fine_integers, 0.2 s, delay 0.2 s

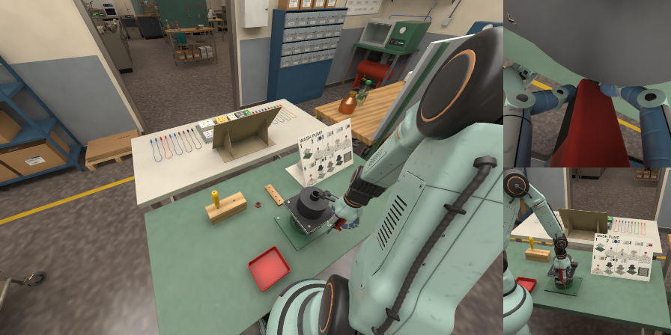R 230 -228 166, 0 -1 -100, 20 -98 1, 36, tips 0 -22 143, 25 12 145, -26 13 145. Base. Camera 45 185 790, 66 -22 -72, -31 -95 0
23026,-22829,16598,31179,3072,-44,3632,0,-2237,14344,2474,1189,14508,-2578,1253,14529,0,0,0

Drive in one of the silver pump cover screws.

21802,-23046,17651,31202,3631,19,2132,0,763,12444,-2338,-909,10108,2310,-1049,10029,3,-1,0
